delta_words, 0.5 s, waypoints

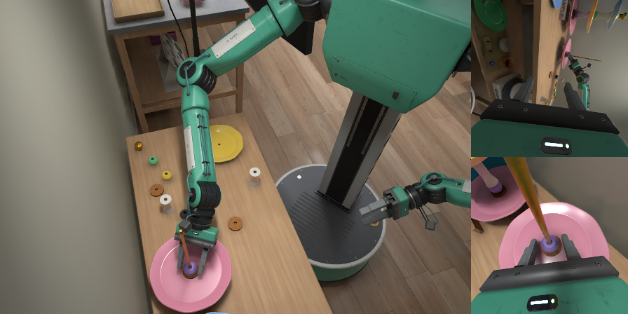R -120 977 365, -20 69 -69, -97 -2 25, 51. L 386 929 497, -89 38 -24, -38 -92 -5, 64. Base. Camera 1051, 0 79 61, 100 -1 0

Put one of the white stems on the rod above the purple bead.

R right 6 up 19 away 32 L left 79 down 12 away 61 tipnear 21 cw 11 tipright 12 B500500500
